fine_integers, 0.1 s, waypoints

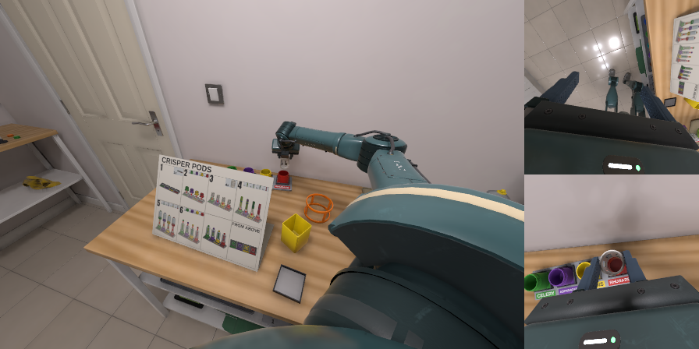R 563 -608 161, 38 -47 -80, -77 -64 1, 42. L 472 236 385, 0 0 -100, 0 -100 0, 110. Base. Head -41 36. Camera 95 -58 569, 61 -53 -58, -66 -75 0
56254,-60754,16060,24844,-11598,8239,4201,47238,23576,38519,-31411,-4,0,11000,0,0,0,-7160,6247

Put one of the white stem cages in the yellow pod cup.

61106,-56980,15554,25227,-10982,8408,3713,47251,23588,38498,-31415,-4,5,11000,-43,56,0,-7183,6246
